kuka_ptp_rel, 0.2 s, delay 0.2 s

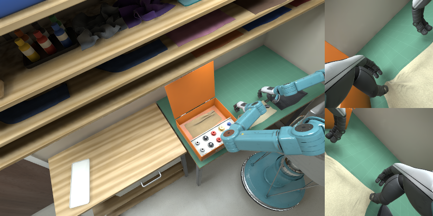R joints 49 31 -85 108 10 -78 83, 420 -91 46, -2 0 -100, 100 1 -2, 34, tips 15 23 124, 21 72 125, 4 72 125. L joints 48 34 -85 109 11 -76 83, 419 107 45, -2 0 -100, -100 0 2, 34, tips 15 -22 124, 21 -72 125, 4 -71 125. Torso joints 367. Base. Camera 26 739 1178, 54 -15 -83, -48 -86 -16

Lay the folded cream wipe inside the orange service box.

; hold
